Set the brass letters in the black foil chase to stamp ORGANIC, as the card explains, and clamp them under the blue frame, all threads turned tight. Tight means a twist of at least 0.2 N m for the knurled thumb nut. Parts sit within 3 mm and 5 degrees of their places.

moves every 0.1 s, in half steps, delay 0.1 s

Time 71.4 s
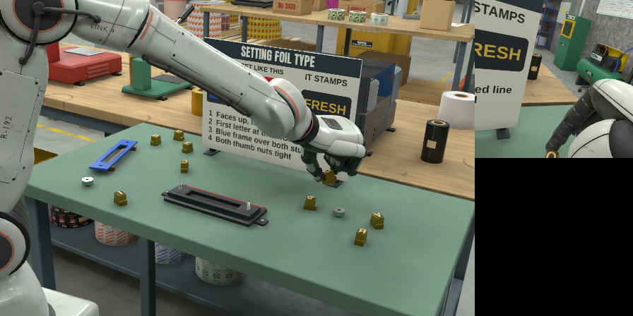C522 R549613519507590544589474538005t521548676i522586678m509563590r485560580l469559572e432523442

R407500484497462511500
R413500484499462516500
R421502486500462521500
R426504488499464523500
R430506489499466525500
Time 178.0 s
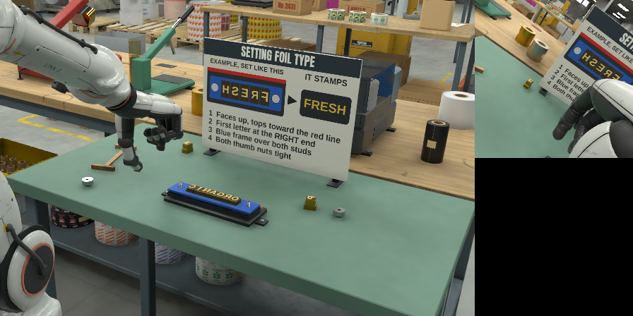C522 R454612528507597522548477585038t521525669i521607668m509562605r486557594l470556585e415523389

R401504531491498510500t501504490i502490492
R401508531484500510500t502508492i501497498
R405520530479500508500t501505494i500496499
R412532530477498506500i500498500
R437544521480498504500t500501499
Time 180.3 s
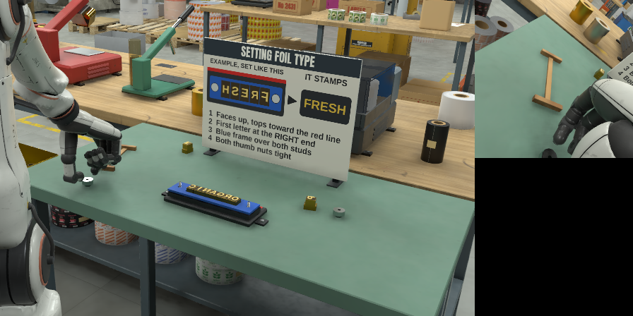C522 R419634541500600499549501587013t524542655i524591657m509562606r486557594l470556585e421520421

Ri501495500
Rt500502500i501494500
R502500499t500503500i501494500
Rt500504500i500494500
Rt500500499i500498499
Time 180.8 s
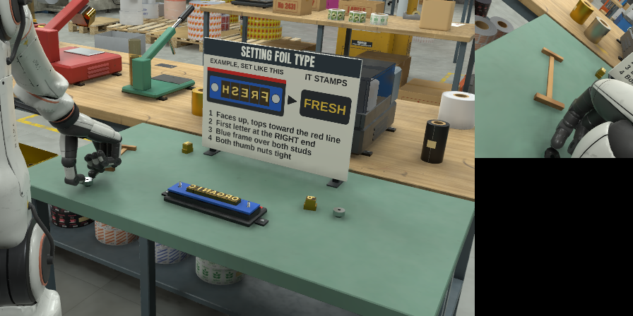C522 R419635541500600500549500587008t524544655i525585657m509562606r486557594l470556585e420520422

Rt501504498i501496497m500500497r500500497l500500498
Rt501507497i501493496m500499495r500500496l500500496
R501496498502500501500t501508497i501493496r500500496l501500496
R501480496506500500500t501509497i502492496m500500495r500500496l501501496
R506460495513500500500m500500495r500500496l501501496
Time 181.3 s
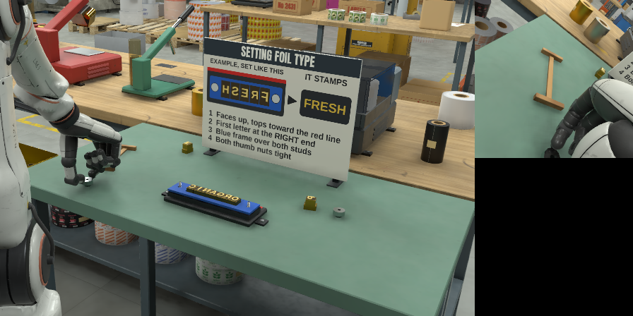C522 R419635541500600501549499587007t524544655i525584657m509561601r486557590l470556581e421520421

R513444491521502500500r499500496
R527438487529502500500m500500496r499501496l500501497
R548442481534502500500m500500496r500501496l500501497
R568450475533502495500
R583466473527504494500m500501496r500501497l500501497
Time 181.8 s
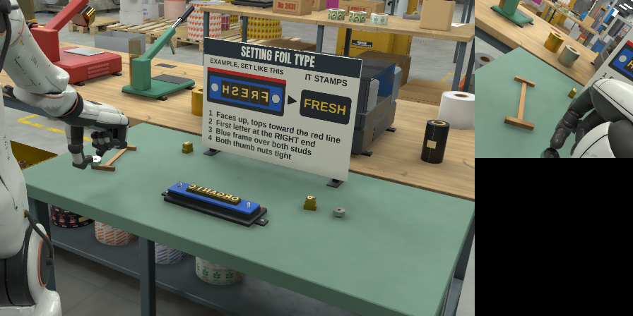C522 R425621540501598522549481585007t525544655i526584657m509562594r486557584l470558576e423520404

R592478473519504491500
R595490477507504492500m500501497r499502498l500501498
R590496479498506493500
R571500486491504495500
R553500491489504497500m500501499r500502499
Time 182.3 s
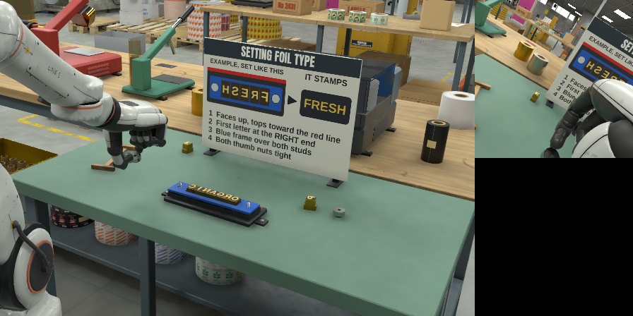C522 R450616533507594534550467580008t525544655i526584657m509563589r486559580l469559573e418522392

R542498494488504498500
R536498492489502501500
R533498493489500501500
R535500494487502500500
R539502495485502502500
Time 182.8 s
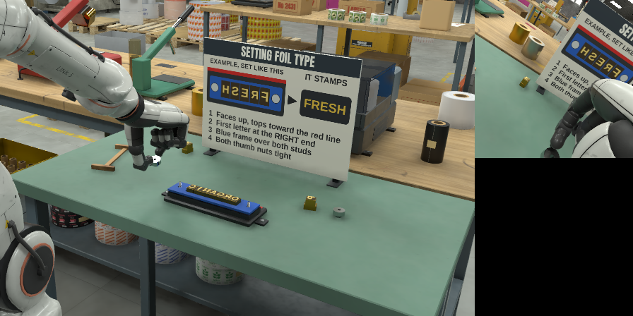C522 R461617531507597523551477583008t525544655i526584657m509564588r486561580l469559573e416521396

R544506494482502503500
R548512494480502504500
R548518494477500506500
R537524495481500507500
R522526496486500506500
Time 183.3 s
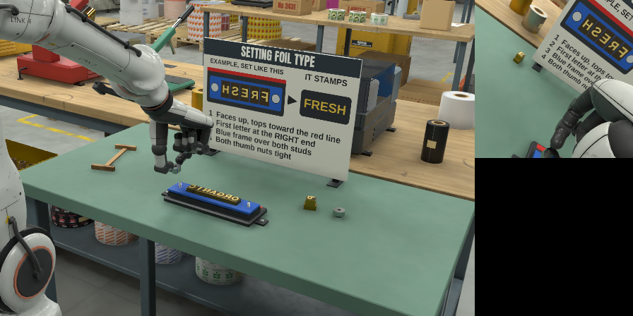C522 R472620529502600505553495585008t525544655i526584657m509564588r486561580l469559573e419520406

R511516499
hold
hold
hold
R498502499
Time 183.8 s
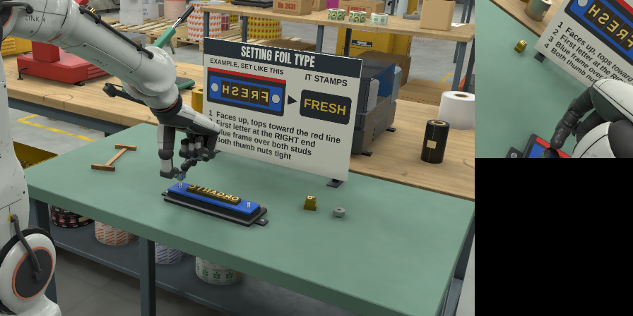C522 R474623528500600500553500585008t525544655i526584657m509564588r486561580l469559573e421519412

R498506501
R499508502
R500508500
R501508498
R501508498
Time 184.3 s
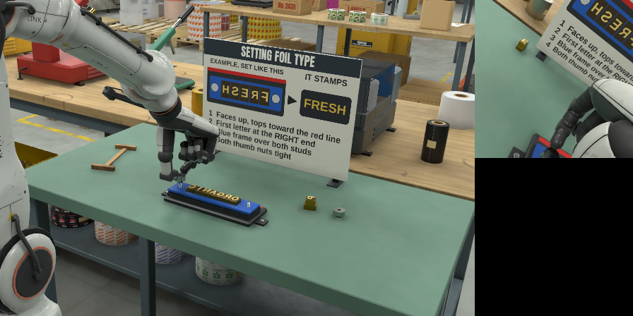C522 R474625529500600500553500585008t525544655i526584657m509564588r486561580l469559573e421519413

R500506500
R500506500
hold
hold
hold
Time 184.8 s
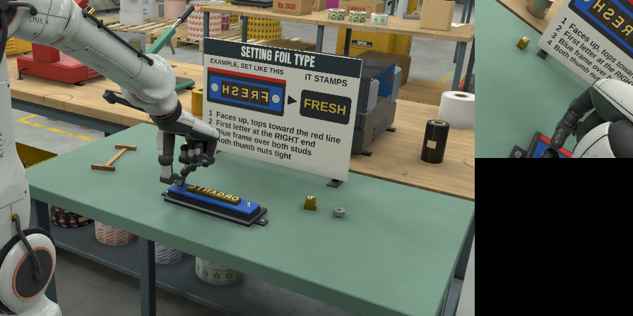C522 R474627529500600500553500585008t524544655i526584657m509564588r486561580l469559573e422519414

R498500499498514501500t501510495i500491496
R499500498498530501500i501491496
R499500498500538500500t501511495
R497502497500544500500
R497502497498554499500
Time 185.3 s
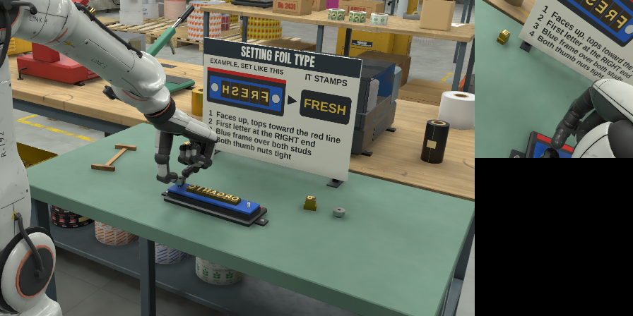C522 R474627529499600500571500571008t524545655i526584657m509564588r486561580l469559573e422519414

R497502497498564499500
R495502496498580499500
R495502496498592499500
R494504498496598499500
R492504498496602501500
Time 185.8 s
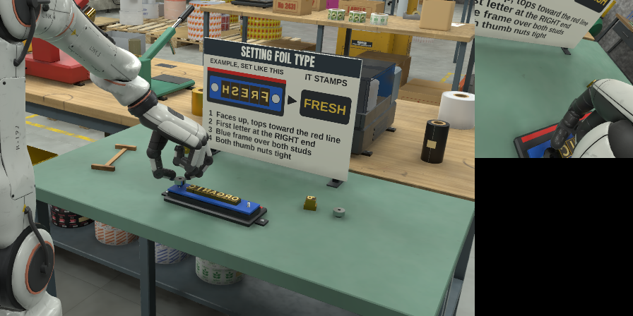C522 R474627528500600502600500506008t524545655i526585657m509564588r486561580l469559573e424520425

R492504498497604503500
R492504498497606503500
R494504500497606503500
R494506500497608503500
R493506502497608503500
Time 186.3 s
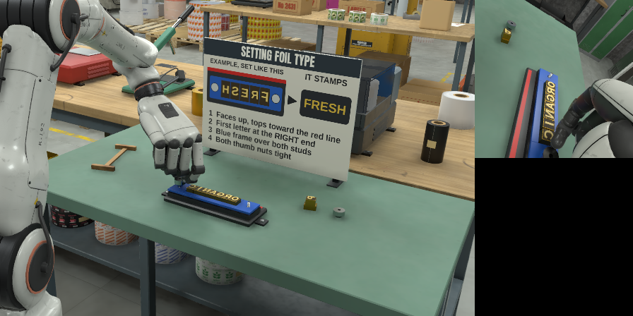C522 R473626528501600501559500419007t525546655i526585657m509564588r486561580l469559573e429529453

R495506503499608504500
R495506503499608504500
R495506503499606504500
R498504501501602502500
R498504501501598502500
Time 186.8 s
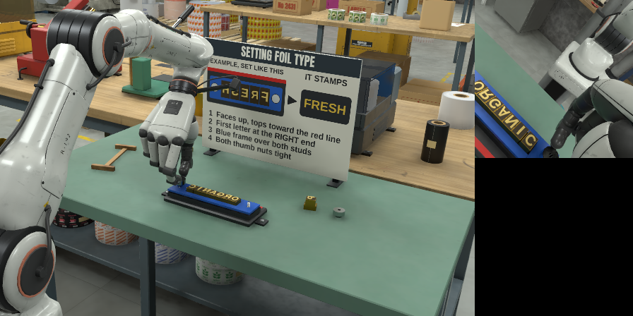C522 R472626529501600499462500408007t526546654i526585657m509564588r486561580l469559573e442541468

R498504501501590502500
R499504502503582503500t499507497i501492497
R498502501503554503500t500503499i501497499
R498502499t500499500i500501500
R498502499t500499500i500502500
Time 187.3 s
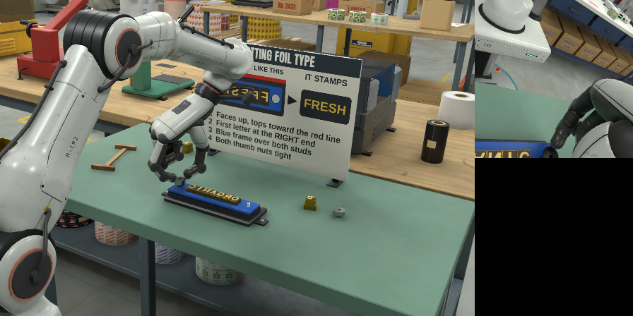C522 R472627529501600499412500452008t526545654i526584657m509564588r486561580l469559573e450540464

R498502499502492501500t500498500i499503500
R499498498502466501500t500497500i499503500
R499498498502436501500t500496500i499506500m500499505r500499502l501498503
R497500497500416500500t499498500m500499508r500495505l501496504
R497500497499406498500m499500510r500497508l501498508
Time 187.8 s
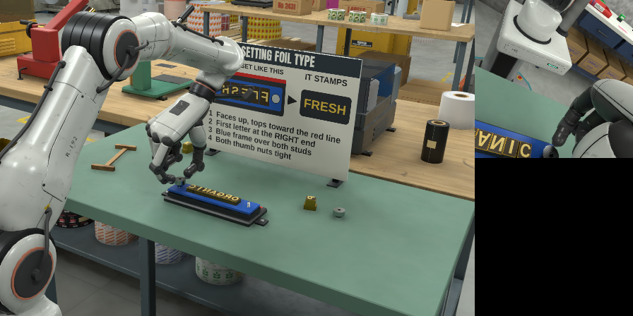C522 R472627529499600501433500426014t526541654i525590657m509563591r486560581l469558574e448541466

R497500495499398498500m499500509r500499505l500500505
R497498495499392498500m500499508r500500503l500500504
R499498496499390498500i500499500m500500503r500500503l500500502
R502498494499392498500m500500503l500500502
R502496494499392498500m500500502r500500503l501500503
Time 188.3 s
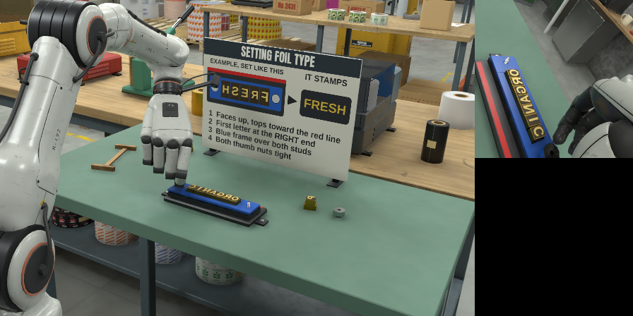C522 R472627529499600501525501403015t525541654i525592657m509562603r486557589l469556581e436537464

R501494496499390496500r500500503
R503496497501390496500r500500503
R503496497502392499500
R503494497502396499500
R502494499502400499500
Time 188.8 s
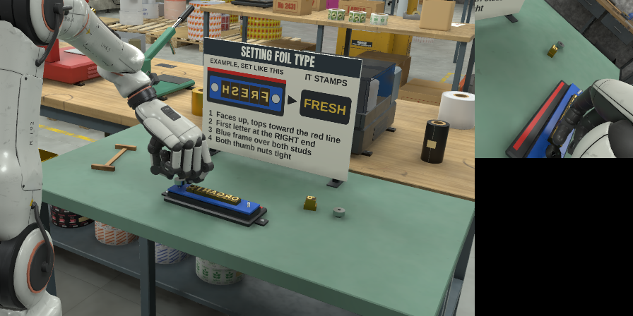C522 R473628528499600499593501462014t525541654i525591657m509562605r486557593l470556584e426524442

R502496499502402499500l500499501
R502496499504404499500
R502494499504414499500
R502494499504428499500t500501501i500498500
R502498499504454499500t499505501i500494500
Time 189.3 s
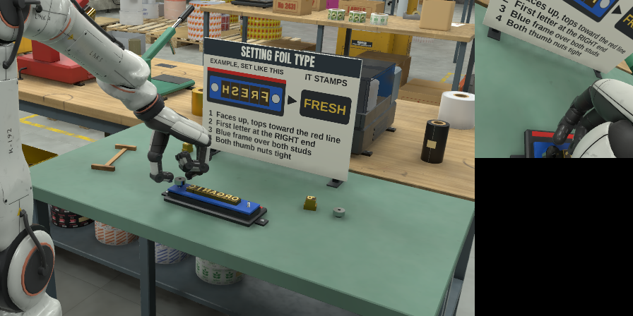C522 R473627528500600498583501556014t525541654i525591657m509562605r486557594l470555585e423520419

R502500499504482499500
R502502499t500504500i501494500
Rt500503499i500499499
R501500498502500501500t500499499i500498499
Rt501502498i501495498m500500498r500500498l500501498
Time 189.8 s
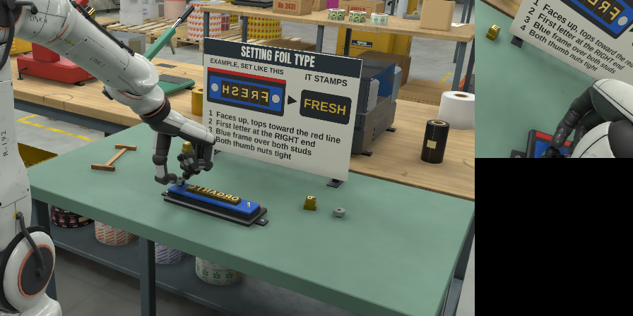C522 R474628528500600499574500567007t524546655i525586657m509562605r486557594l470555585e422519415

Rt501505497i502492496m500499495r500500496l501501496
R499500498499520502500t501504498i501494497r500500496
R497500497499548502500t501507498i501493497m500500495r500500496l501501496
R497500497498570499500i501492497m500500495r500500496l501501496
R495502496499588498500t501507497i501491497r500500496
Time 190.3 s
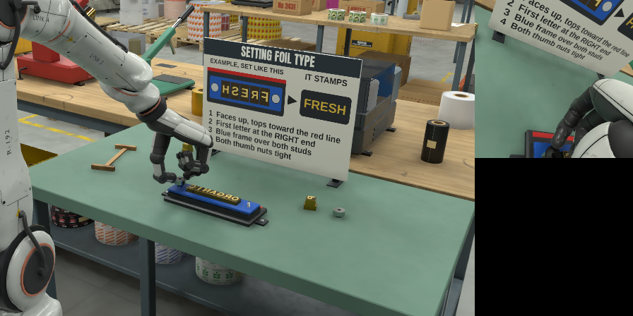C522 R474628528499600500588501548006t524546654i526585656m509562599r486557588l470557580e423519417

R495502496498596499500t501508496m500500496r500501496l500501497
R494504498498598499500i502490496m500500496r499501496l500501497
R492504498496602501500i502490496m500500496r499501496l500501497
R492504498496604501500m500501497l500501497
R492504500497606503500m500501497r500502498
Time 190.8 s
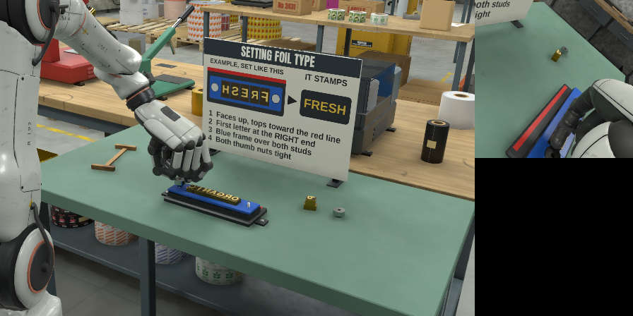C522 R474627528501600501595500468006t525546654i526585657m509561593r486558583l470558575e426523440

R492504500497608503500
R494504500497610503500m500502498r500502498l500501499
R493506502499610502500
R493506502499608502500
R495504503499608504500
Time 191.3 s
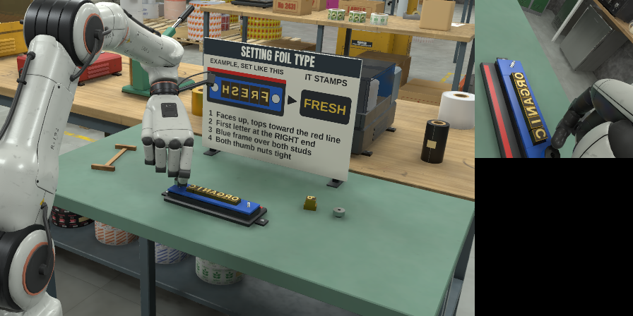C522 R473627528502600500511500401007t525546654i526585657m509564589r486560580l469560573e435536464

R495504503501606504500
R497504503501604502500
R497504503501596502500
R499502504503588505500
R499502504503566503500t500505499i500495499
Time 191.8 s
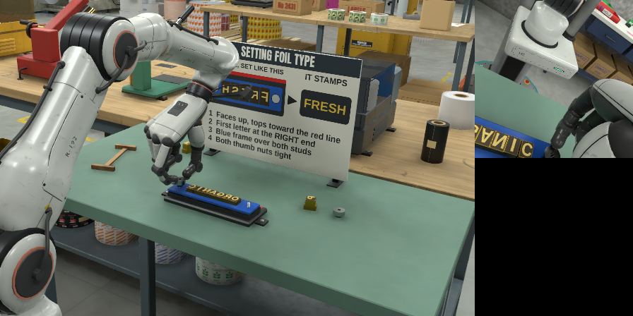C522 R473628529501600499425500434008t525545654i526584656m509564589r486560580l469560572e447542467

R498502501503532503500t500500501i500500501
Rt500499500i500501500
R498504501502498501500t500498500i500502500
R498504499500478500500t500497500i500503500
R497500497500446500500t500497500i500503500
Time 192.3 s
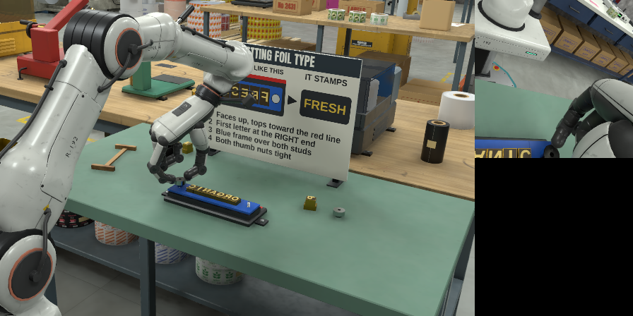C522 R472628529500600500414500450010t525544654i526586656m509564589r486560580l469560572e450540463

R497498497502422501500t500496500i500504500
R497500497500408500500t500498500m500500501r500500501l500500501
R497500495499400498500t499500500i499503500m500499507r500497504l500500504
R497500495499396498500t499502500m500499508r500498509l501497507
R499498496499392498500m500500508r500499506l502495506
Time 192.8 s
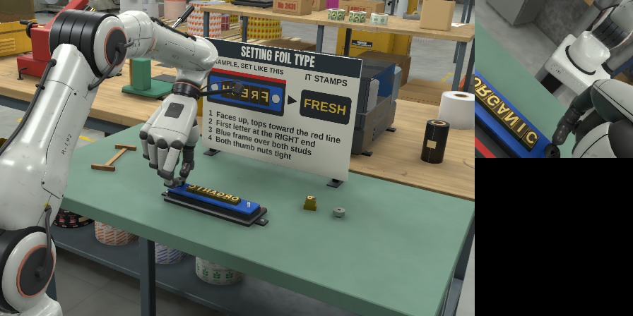C522 R472628529499600501467501406016t525540654i526591657m509564591r486559581l468560574e443541468

R501498496499392498500m500500508r500499503l501497506
R501496496499392496500m500499507r500500503l501498504
R502496494499392496500m500499506
R501494496501392498500m500500502r500500503l500500502
R505494497501390498500m500500502r500500503l500501502
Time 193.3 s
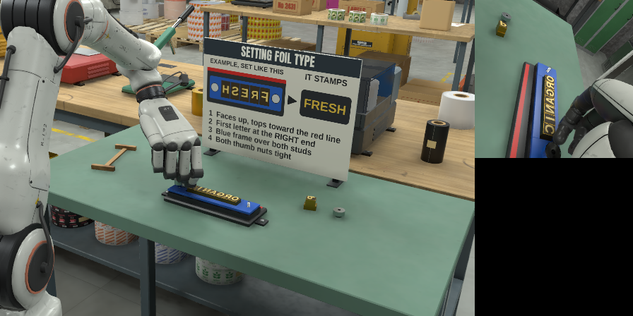C522 R472628528499600500563501422014t525542654i525591656m509562604r486558590l470555583e430530455

R503496497501392498500r500500503
R502496499502398499500
R502496499504402499500
R503496497504402499500
R503494497504410499500t500505500i500495500
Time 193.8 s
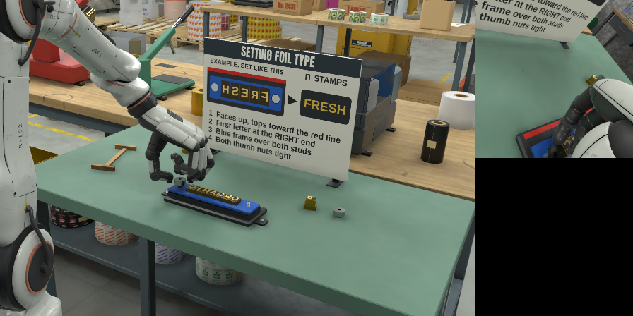C522 R473629528499600498598501521014t525542654i525592656m509562606r486557593l470556585e425521429

R502494499504422499500
R502494501504442499500i500495500
R502496499504472499500t500502500i500500499
R502496499t500499499i501497498m500500499
Rt500503498i501494497m500500496r500500497l501500497
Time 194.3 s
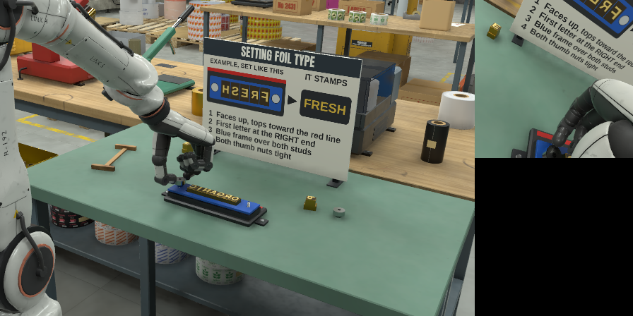C522 R473628528501600499574500567008t525546655i525588656m509562606r486557593l470556585e422519415

R502498499502500501500t500506497i501491497m500499495r500500496
R501500498t501507497m500500495r500500496l501501496
Rt501509497i502492498m500500495r499500496l501501496
R499500498499510502500m500500496r499500496
R499502498499536502500i501492497m500500496r500501496l500501497
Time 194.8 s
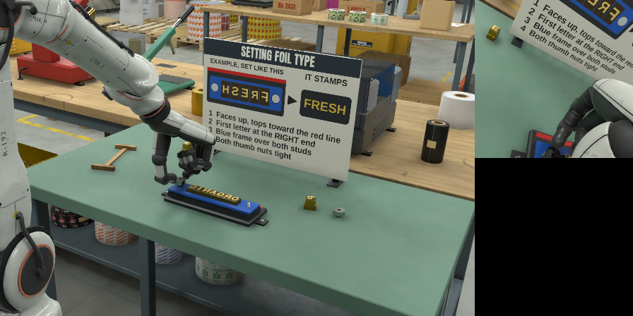C522 R474628528500600500575500567007t525545655i526586656m509562598r486557587l470557580e422519415

R497502497500562500500m500500496r500501496l500501497
R497504497498582499500m500500496r500501496l500501497
R495504496498592499500m500500496r500501496l500501497
R495504496498596499500
R495504496498600501500m500501497r499502498l500501497
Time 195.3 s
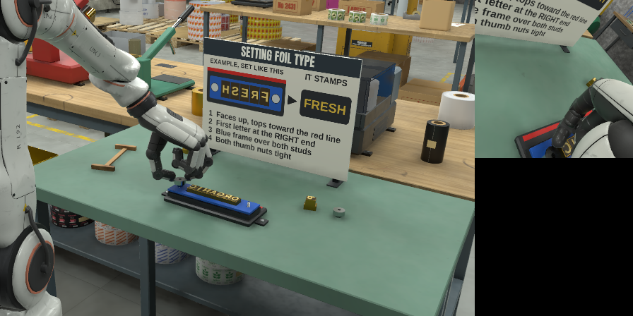C522 R474627528500600501600500504007t525546655i525586656m509562592r486559582l469558575e424520427

R493506496497604503500
R492506498497608503500
R492506498497610503500m500501499r500501499
R492506500497610503500
R492506500497610503500
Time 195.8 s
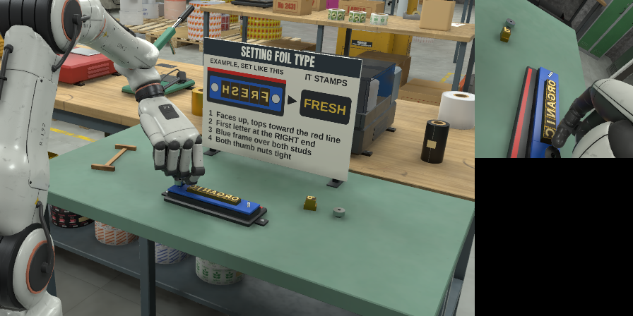C522 R473627528501600501557500418008t526546655i525586656m509564589r486560580l469559572e429529454

R491506502499608504500
R493506502499608504500
R497506503499606504500
R497504503501604502500
R499504502501600502500
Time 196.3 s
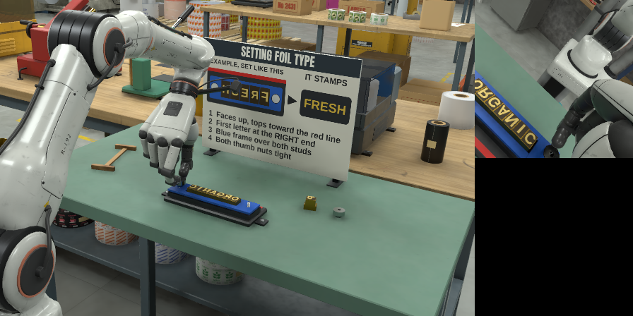C522 R472627529501600499460500408007t525546654i525585655m509564589r486561580l469559572e442541468

R499504502501592502500
R499504502501578502500t500506498i501495499
R498504499503546503500t500502500i500499500
R498504499503516503500t500499500i500501500
R498504499504500501500t500499500i499502500
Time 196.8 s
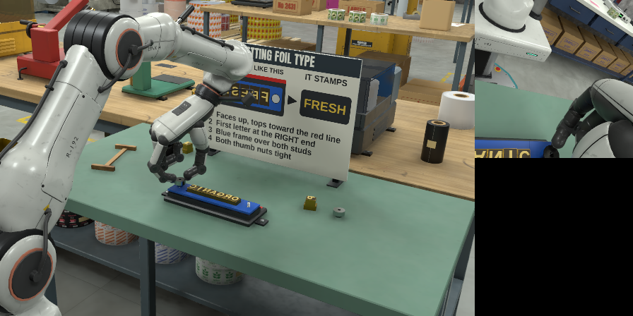C522 R472628529501600499412500452008t525545654i526585655m509564589r486561580l469559572e450541464

R498504499502488501500t500498500i499503500
R497500497502460501500t500497500i499503500
R497500497502430501500t500497500i500503500
R497500495500412500500t500497500
R497500497498404499500t500499500m500499503r500499502l500499502
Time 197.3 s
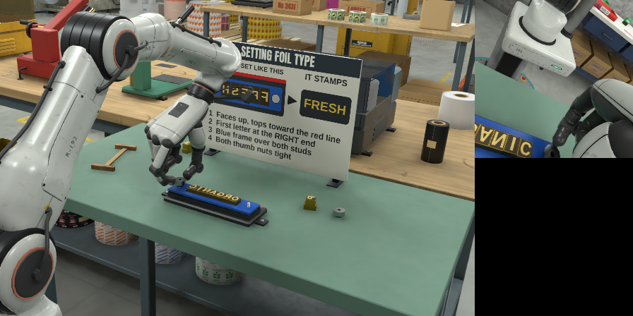C522 R472628529500600501436501423013t525542654i525589655m509564589r486561580l469559572e448541466

R497500497499398498500i500501501m500499508r500499505l501498505
R499498496499394498500t499501500i499502501m500499508r500499505l502496506
R500496494499392498500m500500509r500498509l501498507
R501498496499392496500m499500508
R501496496499390496500m499499507r500499507l500500505
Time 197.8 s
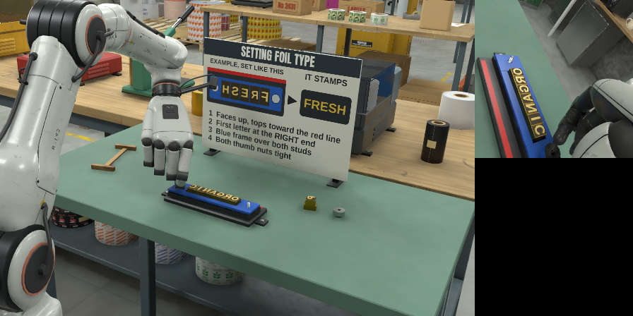C522 R472628528499600501529501404014t524542654i524591656m509562600r486558588l470556580e436536464

R501496496499390498500m500500503r500500503
R503494497501390498500m500500502r500500502
R504496499502394499500l501500501
R502496499502398499500
R503496497502402499500
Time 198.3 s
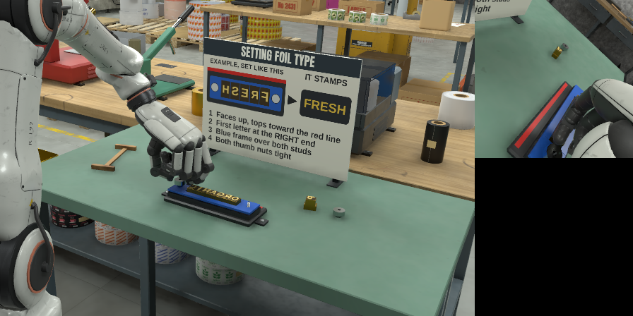C522 R473628528499600499597501475014t524542654i524592656m509562605r486558593l470555584e426524442

R503496497504402499500
R502494499504406499500t500502500i500497500
R502494499504416499500t500505500i501495500
R504494501504430499500
R504496501504460499500i501495500
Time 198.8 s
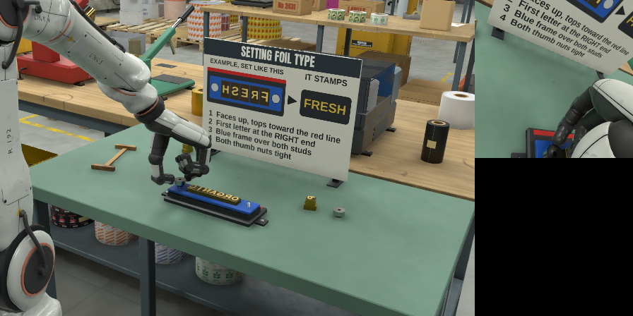C522 R473629528500600498585501552011t524544654i525590657m509562605r486558593l470555584e423519418

R502496499504486501500t500498501i499500500
Rt500500499i500497498m500500499
Rt500501499m500500496r500500497l500501497
R501498498502504501500r500500496
R499500498500526500500t500503499i500496499m500500496r500500496l500500497
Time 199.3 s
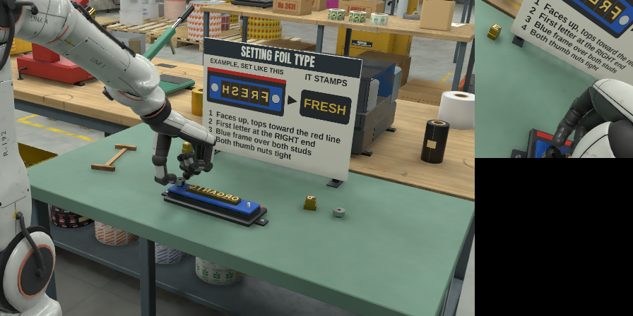C522 R474628528500600500574501567008t525545654i525587656m509562602r486558592l470556582e422519415

R497500497500552500500m500500497r500501497l500500497
R497502497498574499500r500501497
R497504497498588499500m500500498
R496504499498596499500i501496499
R494504498496600499500m500500498r500500499l501501499
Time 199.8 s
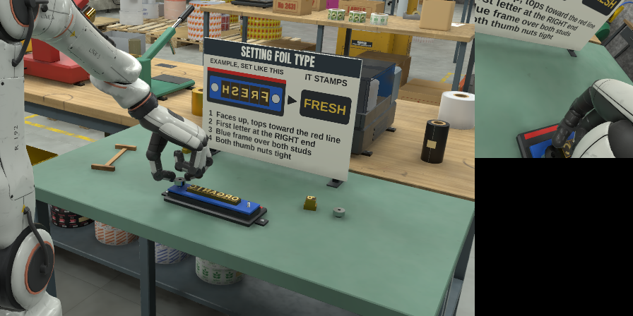C522 R474628528500600501599500512006t524546654i525586656m509562598r486558587l469556579e424520424

R494504498496602501500t501503499i501495498m500501498r500501498l501501498
R494506498497606503500t501504499m500501497r499501497
R494506500497608503500t501504498m500501497l500501498
R494506500497610503500t500505498i500494497m500500497r499501497l500501498
R494506500497608503500t500506498i501493497l500501498
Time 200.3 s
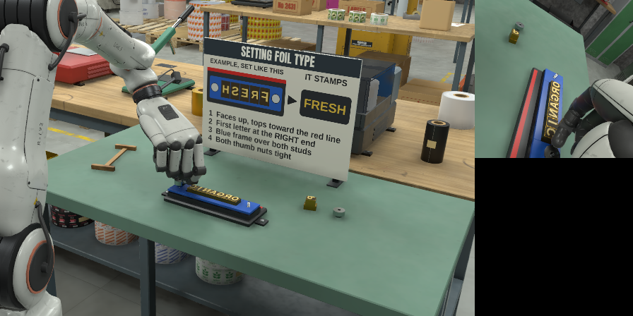C522 R473627528501600501564500423007t525547654i525586656m509563594r486559584l469558576e428528452

R496506501497610503500m500500498r500501497
R495506503499608504500t500507497i501492497m500501497l500501498
R495506503499608504500r500501498
R498506501499604504500m500501498r500501498
R498504501501600502500
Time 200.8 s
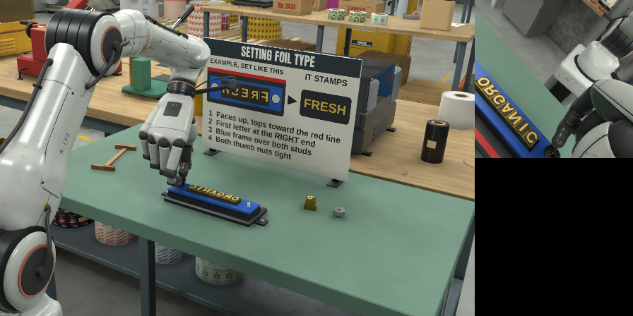C522 R473628529501600500467500406007t525546654i525585655m509564590r486560581l469559573e441541468

R498504501501596502500
R499504502501588502500t500507498i501494498l500500499
R499502502503560503500t500503499i500497499
R498502501503526503500t501500500i500501500l500500501
Rt500499500l500500501
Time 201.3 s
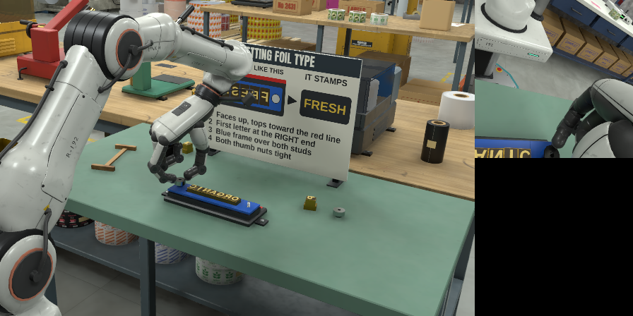C522 R472628529501600499412500452008t525545654i525585655m509564590r486561580l468559572e450541464

R498502499502496501500t500498500i500503500
R499500498502470501500t499497500i499503500
R497500495502440501500i499503500l501500500
R497500497502418501500i500503500m500499504r500499502l501500502
R497500497501406498500i500502501m500498509r500495505l502497507
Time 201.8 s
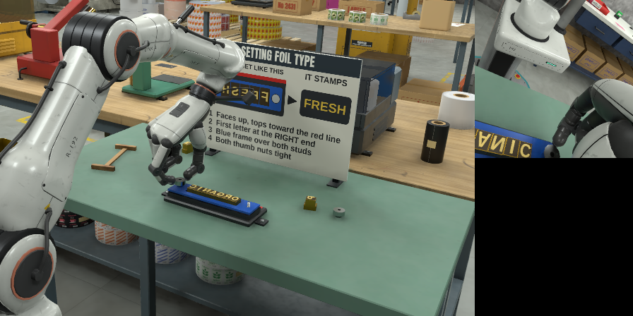C522 R472628529499600501431500428013t525542654i525589655m509564590r486561580l468559573e448541466

R497500497499400498500i500502501m500497511r500497509l501498505
R497498495497394497500t499500501m500499509r500499505l502496505
R500498494497392497500m500500506r500500503l501498504
R499498496499392498500m500501504r500500503l501498504
R501498496499392498500
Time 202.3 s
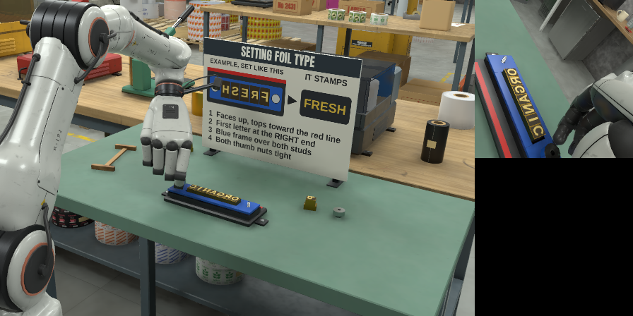C522 R472628528499600501521501402013t524542655i525591656m509562603r486557588l470555581e437537465

R503496497501390498500r500500503l500500502
R503494497501390498500r500500503l500501502
R503496497501392496500i499501501r500500503
R503496497503394497500
R503496497502398499500
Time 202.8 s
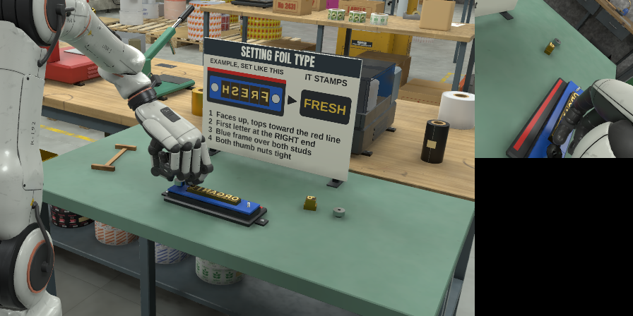C522 R473629528499600499595500468014t524542655i524591656m509562605r486557593l469555585e426525444

R502496499502402499500
R502494499504404499500t500501500i500499500
R502494499504412501500t500505500i501495500
R502496499504426501500
R504496501504448499500t500504500i501494500
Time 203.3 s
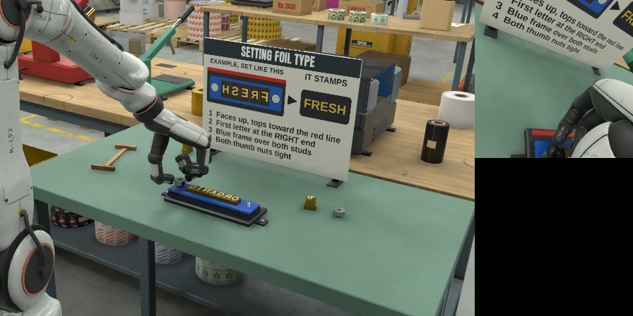C522 R473629528500600498588501547012t524543655i525590657m509562605r486557594l469555585e423520420

R502494499504476499500t500502500i500500499
Rt500500499i500498498l501500499
Rt500501498i500496498m500500497r500500497l501501497
Rm500500496r500500496l501500496
R501500498502516501500t500502499i500496499m500500495r500500496l500500496
